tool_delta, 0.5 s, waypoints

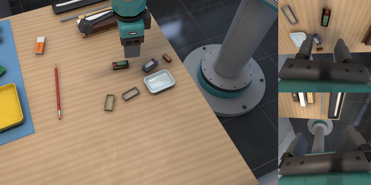R -42 383 689, 0 100 0, -60 0 80, 94. L -23 478 416, -1 100 0, -18 0 98, 54. Camera 565, 0 87 49, 100 0 0

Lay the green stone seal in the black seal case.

R500500500 L486502480500500500507
